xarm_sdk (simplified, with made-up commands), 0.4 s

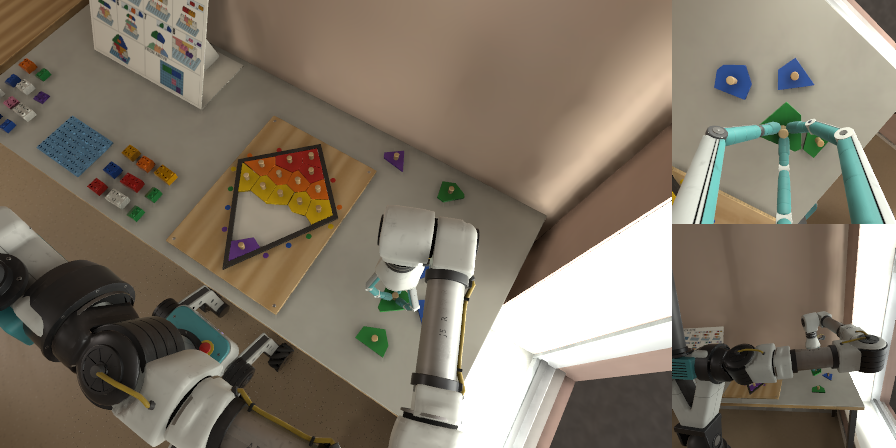R 444 -433 81, -2 -9 -100, -98 -18 4, 10, tips 0 -12 199, 9 5 199, -10 6 199. Base. Camera 207 -473 941, 31 25 -92, 60 -80 -1
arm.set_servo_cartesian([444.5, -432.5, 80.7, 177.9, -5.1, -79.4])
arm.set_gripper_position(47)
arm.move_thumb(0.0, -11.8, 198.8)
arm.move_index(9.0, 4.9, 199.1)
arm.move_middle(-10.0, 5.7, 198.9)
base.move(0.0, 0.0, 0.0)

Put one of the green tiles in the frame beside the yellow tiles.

arm.set_servo_cartesian([441.9, -295.0, 80.3, 177.5, -4.6, -35.9])
arm.set_gripper_position(0)
arm.move_thumb(0.0, -6.8, 197.4)
arm.move_index(0.9, 0.7, 195.9)
arm.move_middle(-2.6, 1.3, 195.8)
